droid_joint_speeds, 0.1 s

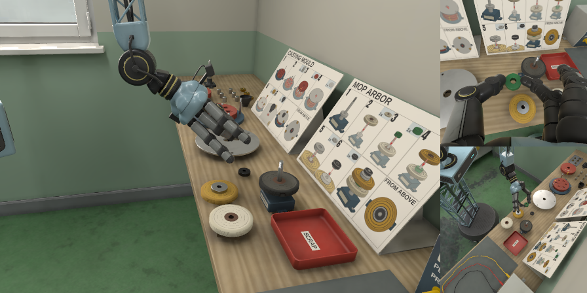R joints -23 45 -12 136 45 -49 99, 653 -46 1024, 66 -48 -58, -59 -81 -1, 29, tips 0 -28 176, 30 95 176, 0 24 178, -30 102 174. Torso joints 680. Base. Camera 137 -635 1372, 56 69 -45, 78 -62 2

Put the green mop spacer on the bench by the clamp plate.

[-0.44, 0.06, 0.12, -0.27, 1.36, 0.07, -0.48, 0.91, 0.000, 0.000, 0.000, 0.000, 0.000, 0.000, 0.000, 0.000, 0.000, 0.000, 0.000, 0.000, -0.001, 0.000, 0.000, 0.00]
